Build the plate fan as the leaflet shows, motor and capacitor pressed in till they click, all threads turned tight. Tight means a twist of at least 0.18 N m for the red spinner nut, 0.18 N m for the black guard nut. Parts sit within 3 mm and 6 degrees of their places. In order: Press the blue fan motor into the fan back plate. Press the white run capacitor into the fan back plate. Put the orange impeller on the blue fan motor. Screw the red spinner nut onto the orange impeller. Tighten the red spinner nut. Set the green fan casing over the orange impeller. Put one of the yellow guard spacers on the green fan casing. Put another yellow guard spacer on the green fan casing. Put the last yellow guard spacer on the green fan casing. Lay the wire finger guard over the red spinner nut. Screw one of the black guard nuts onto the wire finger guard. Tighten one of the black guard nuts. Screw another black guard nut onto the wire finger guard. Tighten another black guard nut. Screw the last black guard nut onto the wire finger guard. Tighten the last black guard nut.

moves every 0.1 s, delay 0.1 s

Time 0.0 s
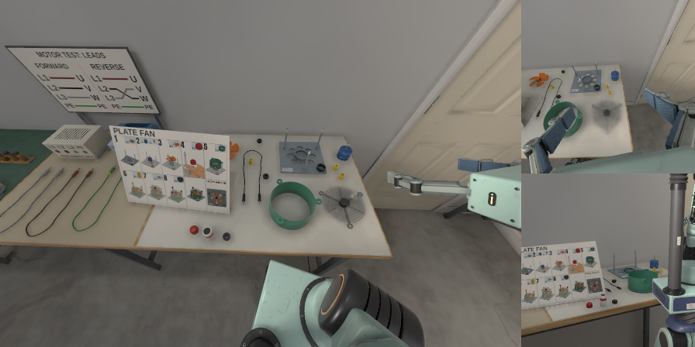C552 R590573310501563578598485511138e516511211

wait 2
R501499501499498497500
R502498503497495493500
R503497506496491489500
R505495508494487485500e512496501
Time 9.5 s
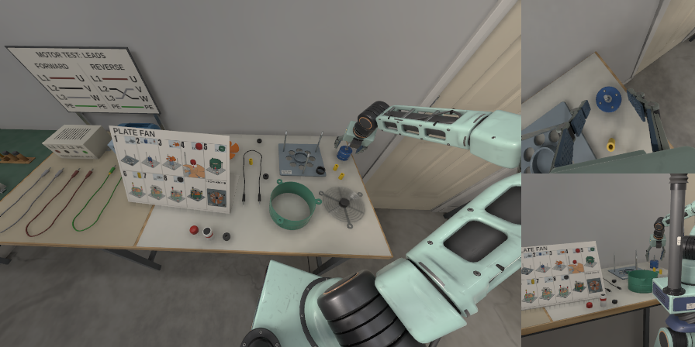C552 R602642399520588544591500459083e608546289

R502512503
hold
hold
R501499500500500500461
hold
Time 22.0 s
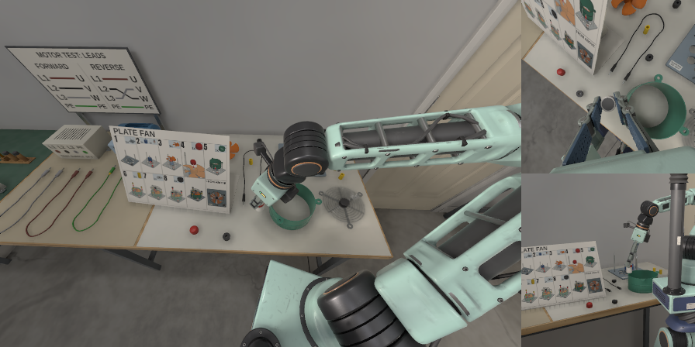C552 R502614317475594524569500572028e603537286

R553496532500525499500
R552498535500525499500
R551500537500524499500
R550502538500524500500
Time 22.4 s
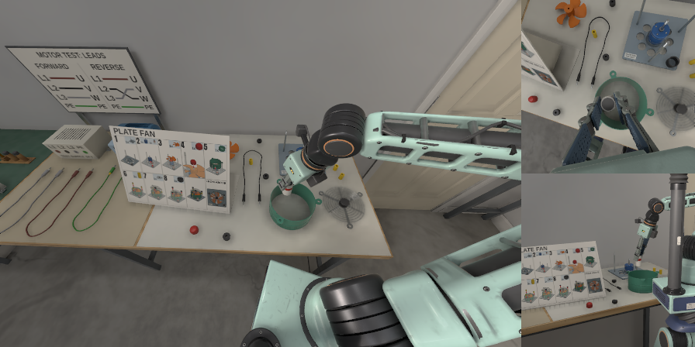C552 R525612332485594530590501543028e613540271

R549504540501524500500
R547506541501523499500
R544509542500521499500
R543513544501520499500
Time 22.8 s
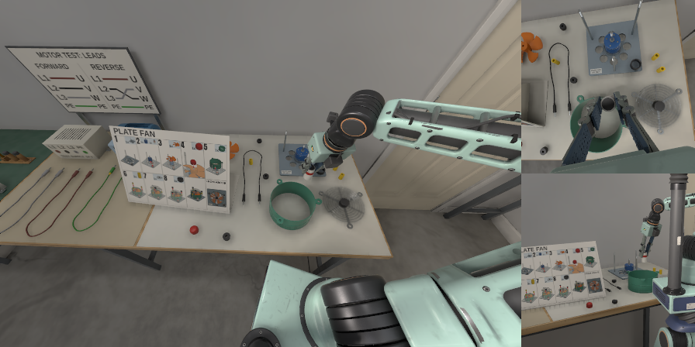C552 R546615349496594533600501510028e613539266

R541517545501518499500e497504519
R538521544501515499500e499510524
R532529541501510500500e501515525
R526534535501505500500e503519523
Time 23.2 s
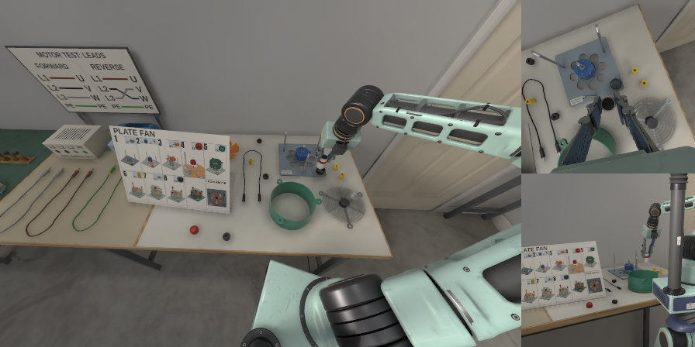C552 R563623368504594533599500486028e612541274

R517532522e504518517
R507525510e503513510
R502514503
hold
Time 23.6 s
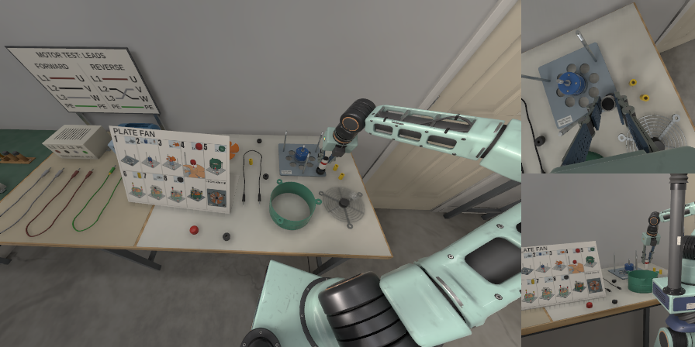C552 R569635376505594533599500483028e613548282

hold
R500500500
R500501500
R500503500
R500505500
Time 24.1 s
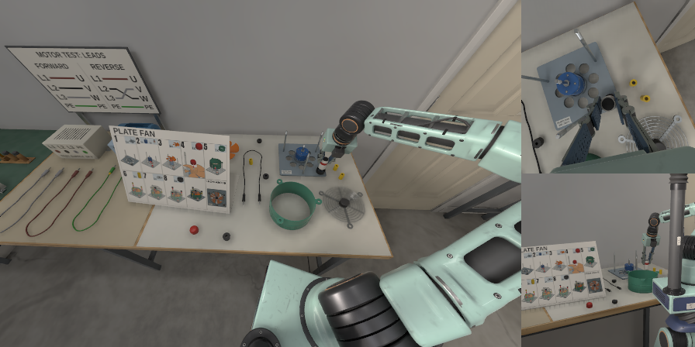C552 R569635376505594534599500483028e613548282

R500505500
R500505500
R500505500
R500506500
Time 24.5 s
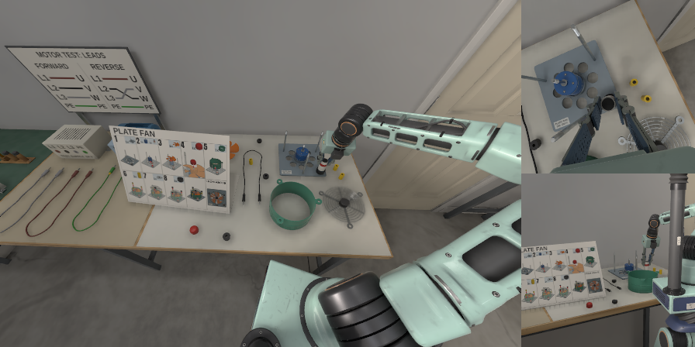C552 R569638376505594534599500483028e613549282

R500506500
R500506500
R500505500
R500507500
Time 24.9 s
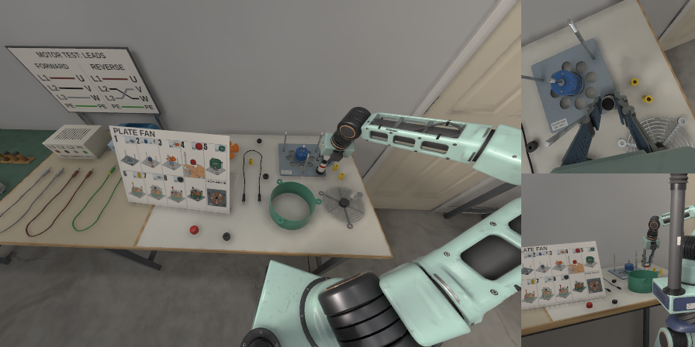C552 R569640376506594534599500483028e614550283

R500508500
R500509500
R500509500
R500511500
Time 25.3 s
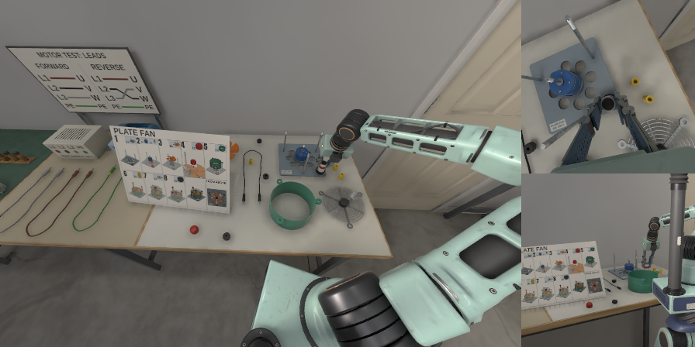C552 R569641376506594534599500483028e614550284

R500513500e502508504
R500515500e503510504
R500516500
R500516500
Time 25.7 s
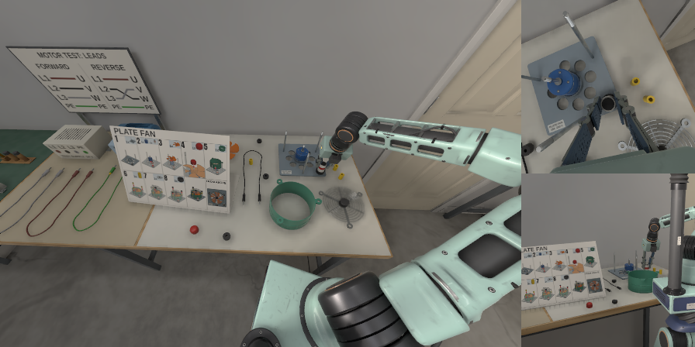C552 R569643377506594534599500483028e614551285

R500518500
R500519500
hold
R500502502499500500500
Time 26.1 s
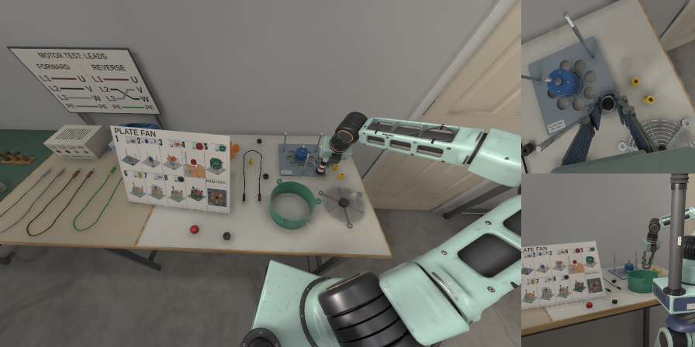C552 R569643377506594535599500483028e614552285

hold
R500502501
hold
hold
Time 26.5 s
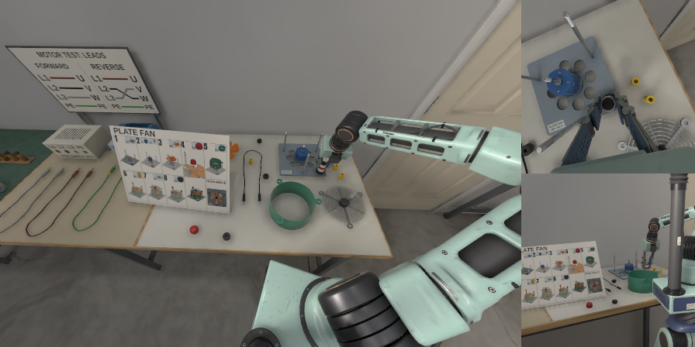C552 R569643376506594534599500483028e614551284

hold
R500500500
hold
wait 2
R500500500500500500514
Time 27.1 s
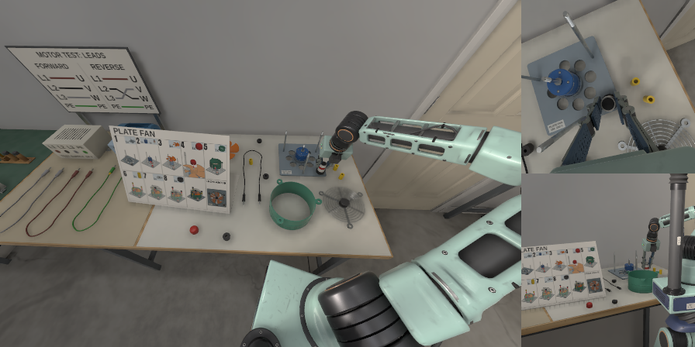C552 R569643376506594534599500483028e614551284

hold
hold
hold
hold
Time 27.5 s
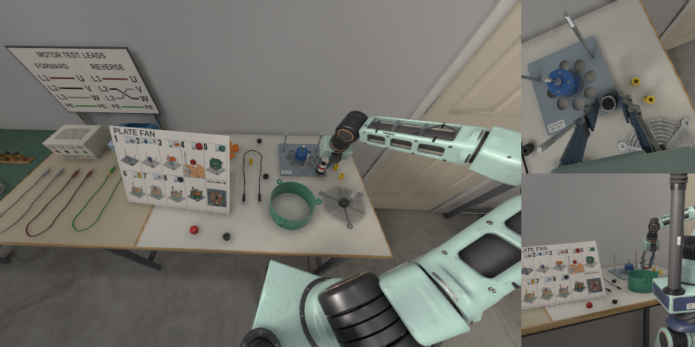C552 R569643376506594534599500483042e614551284

hold
R500499500
R500494500e500494500
R500486500e500486501
R500479500e500479500
R500474500e499476499
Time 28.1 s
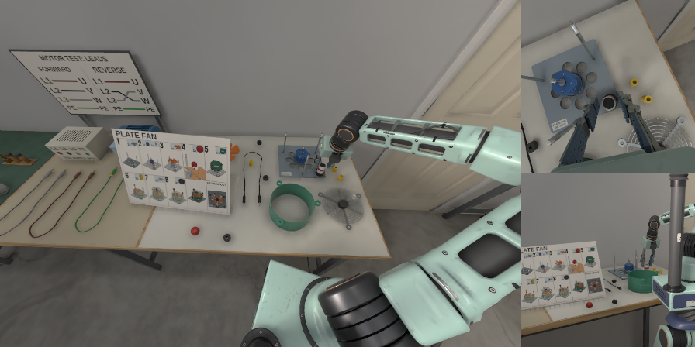C552 R569642376506594534599500483042e614552284

R500474500e499477499
R500479500e500479500
R500480500e500479501
R500482500e500480501
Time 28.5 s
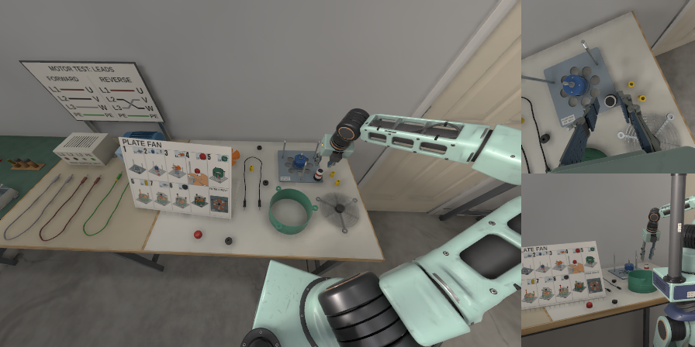C552 R569641376506594534599500483042e613551283

R500486500e501483502
hold
hold
hold
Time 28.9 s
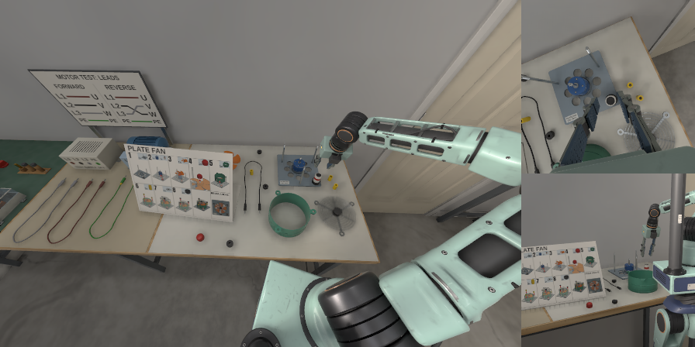C552 R569643376506594534599500483042e614551284

hold
R500499500
R499497501500500500514
R491488503500498500500
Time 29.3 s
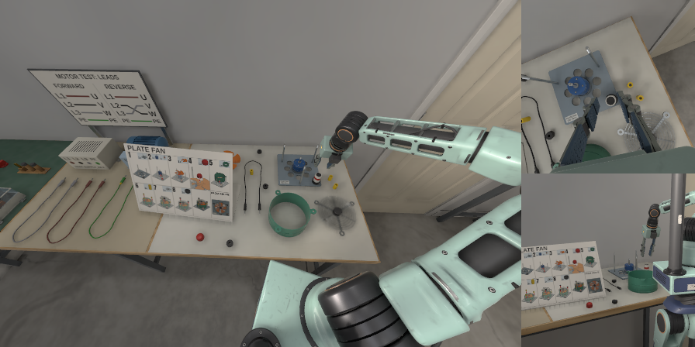C552 R569643376506594534599500483042e614551284

R481479505501496500500
R465480510502492500500e488493514
R451486515503489500500e485498524
R443494518504487500500e483503530
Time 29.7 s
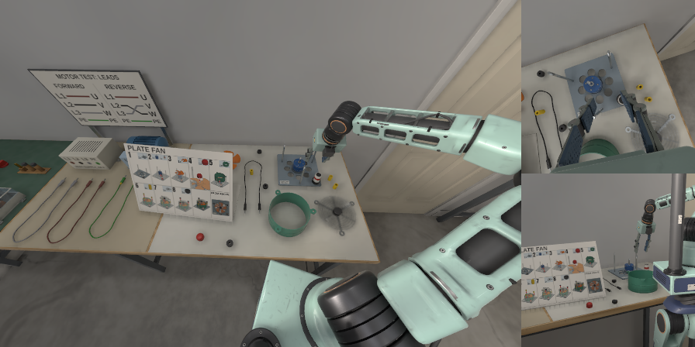C552 R557635379503593536600500492056e610548287

R440500518505484500500e481506532
R441504517505483500500e481510532
R440506517505482501500e481513531
R440508517505481502500e481516530
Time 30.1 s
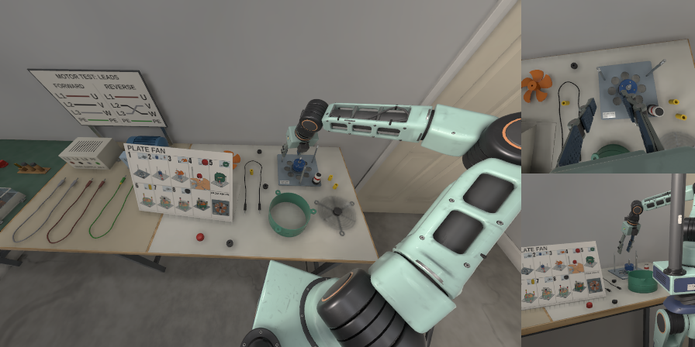C552 R531635387494591542599499516056e602550301

R440510517505481502500e480519530
R441512517506482503500e479521529
R441513517505482503500e478523528
R443514517505482503500e475524527
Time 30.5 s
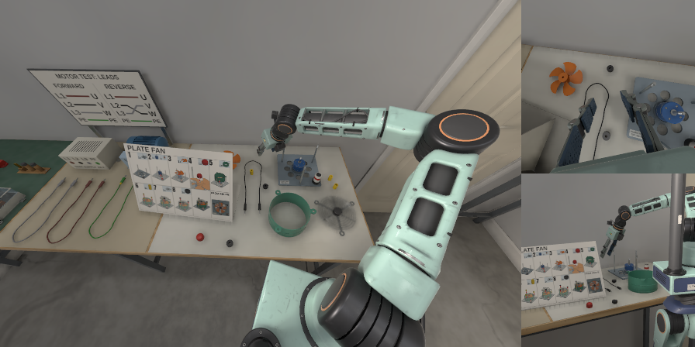C552 R505640395479587545590500543056e592558315

R442516517505483503500e472526526
R443518517504485504500e469527525
R443519516503487504500e467527523
R447521516503490502500e463526521
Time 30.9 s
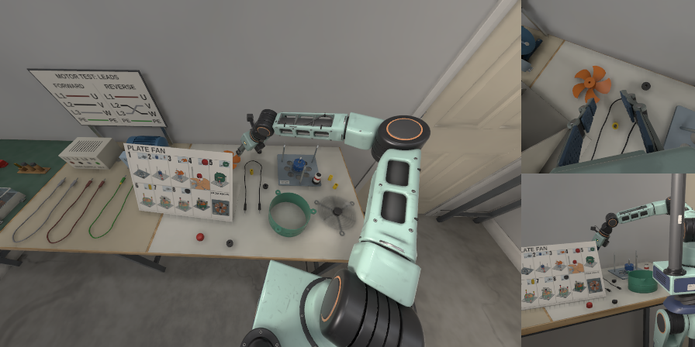C552 R479648402465584542577500564056e579569327

R451523514502494501500e461525518
R465523511501497501500
R480519507
R493510503
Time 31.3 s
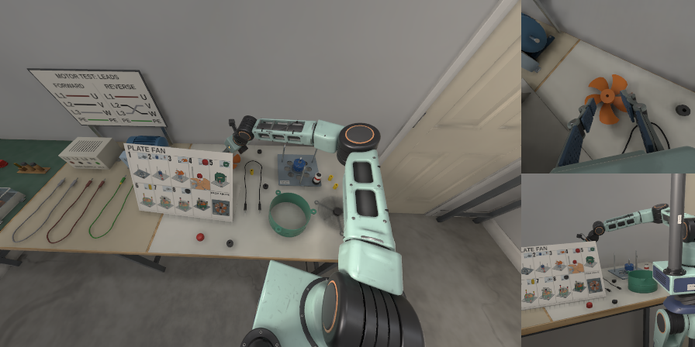C552 R461657407460583540571500570056e563579335

R499503501
hold
hold
hold
hold
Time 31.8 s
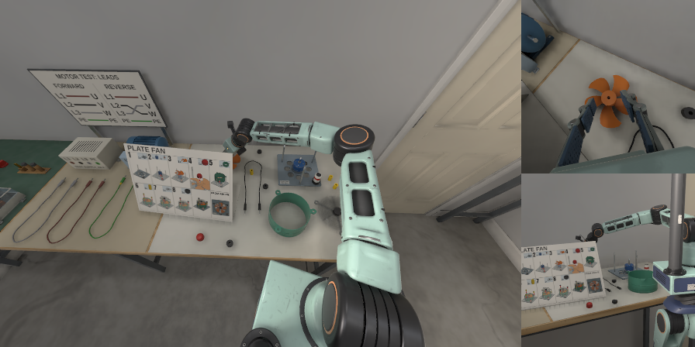C552 R459659408460582541571500570056e561581335

R493510507500501500500
R486519512500502501500
R488522509
R496518504501501500500e493514502
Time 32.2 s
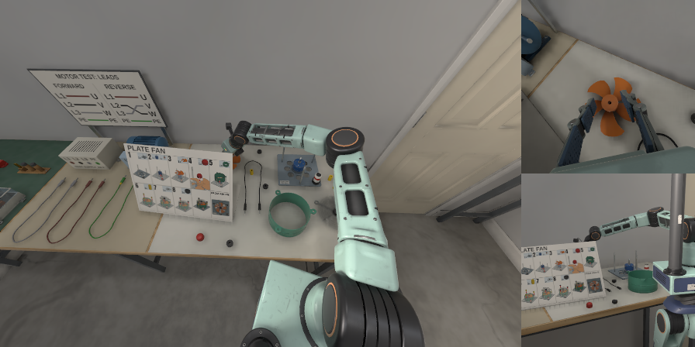C552 R456664411460582541572501569056e557584336

R500509501e498509501
Re500502500
hold
R500501499500500500472
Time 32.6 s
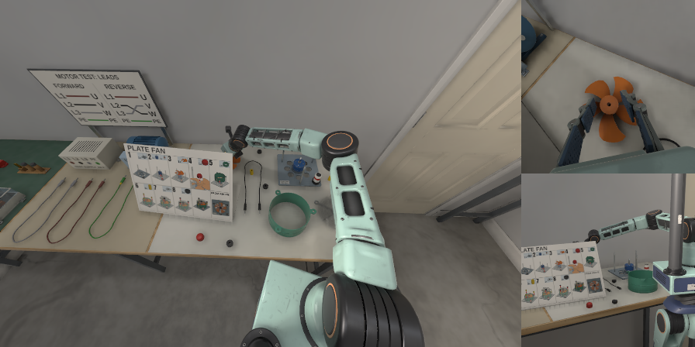C552 R455668412460582542573500569056e555587337

hold
R500500500
hold
hold
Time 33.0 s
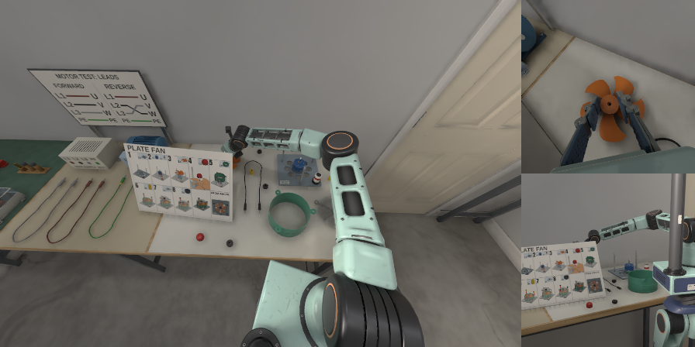C552 R455668411460582542573500569038e555587337

hold
hold
hold
R502481499500501500500
R504461497500502500500
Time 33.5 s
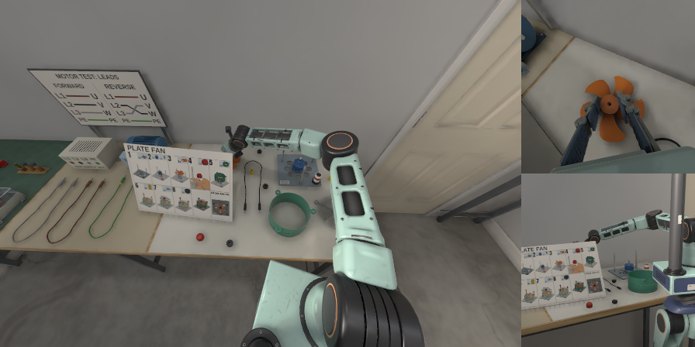C552 R455668411460582542573500569038e555587337

R511448492500505500500e514466494
R519445487499507500500e522464490
R527446483499509499500e525461486
R533448480499510499500e528460482
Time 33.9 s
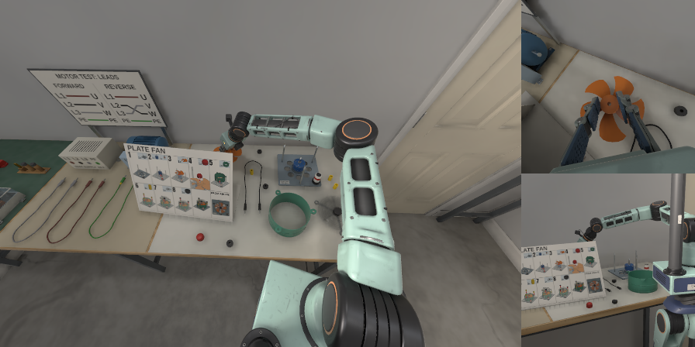C552 R460648408463581545577500563038e561574334

R538452479500511500500e530461478
R543456479499512500500e531463475
R546460479499513499500e530466472
R549462481499513499500e529468469
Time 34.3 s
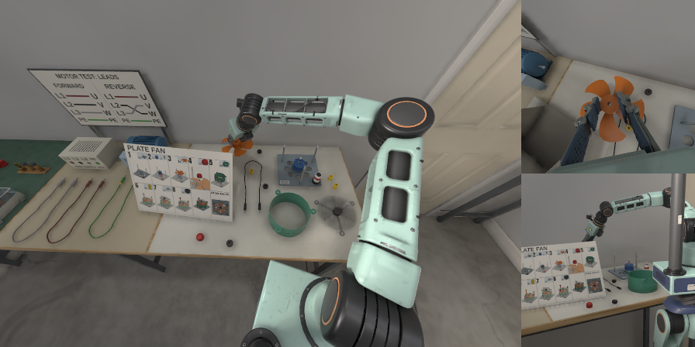C552 R476626399471581550587500550038e574557325

R551466483499513500500e530472467
R554469484499513500500e530476465
R557474487499513499500e529481464
R560478491500513499500e528485463
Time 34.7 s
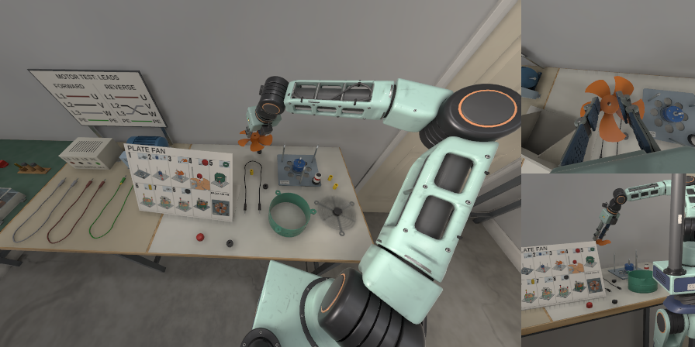C552 R498611391481582555595501532038e587544310

R562485496500513500500e527491465
R564494500499513500500e526497469
R562507506499512500500e522504477
R557521511500511500500e519510485
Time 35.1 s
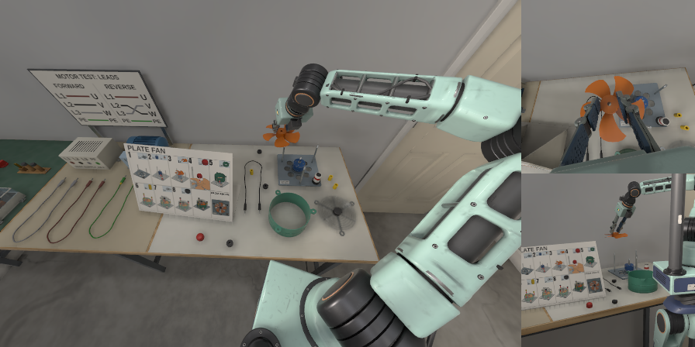C552 R524604389492582557599501513038e600540295

R547536514500510499500e514515496
R536548514500509499500e509518505
R523554511500506500500e506522511
R513555507500503500500e506525513
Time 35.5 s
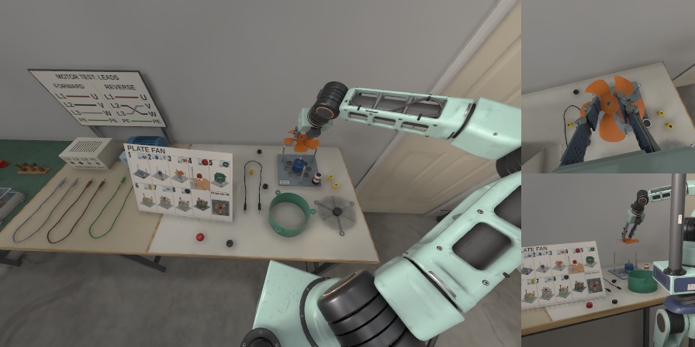C552 R546619394501582557600500498038e606547292

R505545503e504522512
R500532501e502516509
R499515500
R500505500
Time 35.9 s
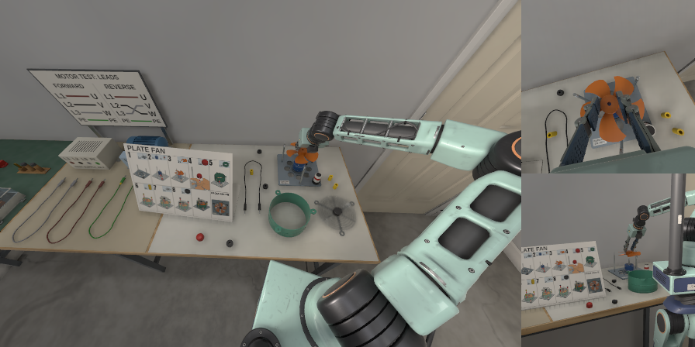C552 R549638396502582557600500495038e608556297

R500500500
hold
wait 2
R500501500
R499503500
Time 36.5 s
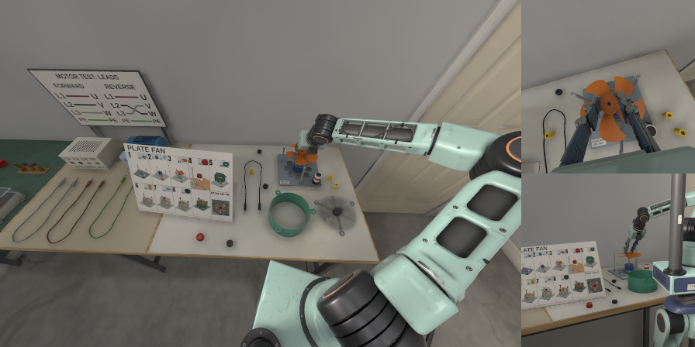C552 R549639396502582557600500496038e608556298

R499505500
R500506499
R500505499
R500505500
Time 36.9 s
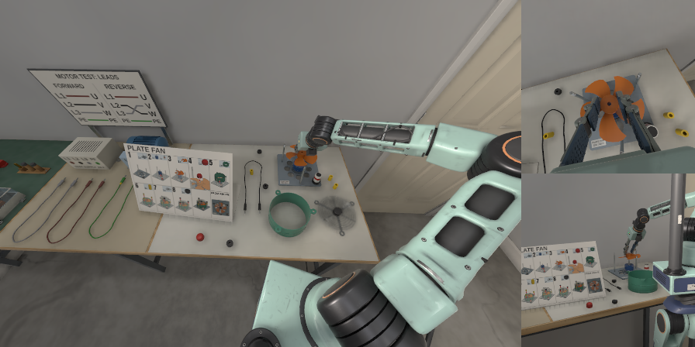C552 R549641396502582557600500496038e608557298

R500505500
R500504500
R500504500
R500504500
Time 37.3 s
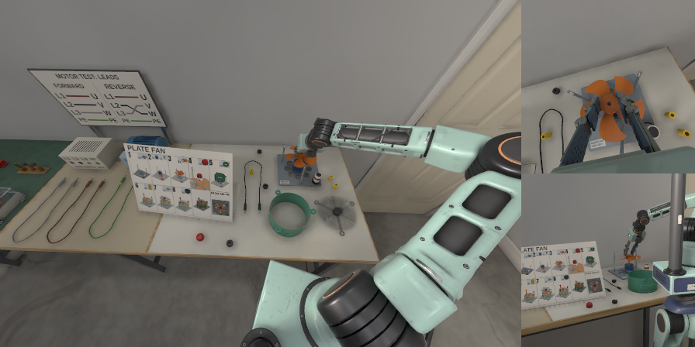C552 R549644396502582557600500496038e608558299

hold
hold
hold
R500509500e502508502
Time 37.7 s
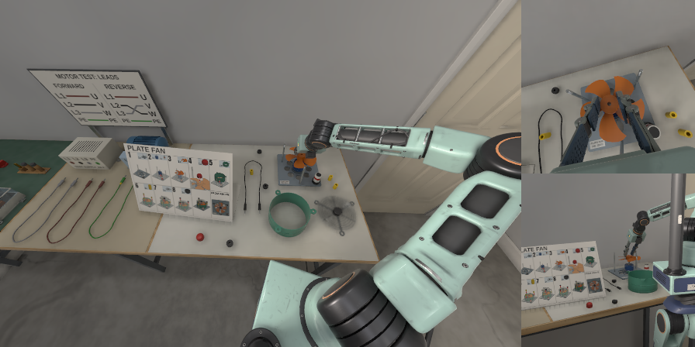C552 R549645396502582557600500496038e608558299

R501517500e503514504
R501517501
R500513500501500500512
R500507500
